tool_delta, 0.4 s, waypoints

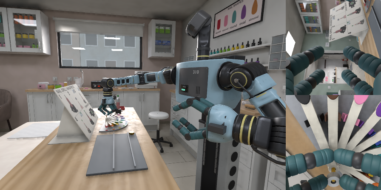R -231 278 992, 0 100 0, 92 0 -39, 0, tips 19 -6 109, 19 7 109, -19 15 109, -19 -15 109. L 106 108 402, -70 0 71, 0 100 0, 24, tips 19 20 131, 19 -20 131, -19 -20 131, -19 20 131. Base. Camera 336, 0 13 99, 100 -1 0

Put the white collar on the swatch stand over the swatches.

R501500509t500501500i500498499m500498499r500502499 L500500500500500500501t500500500i500500500m500500500r500500500 B500500500
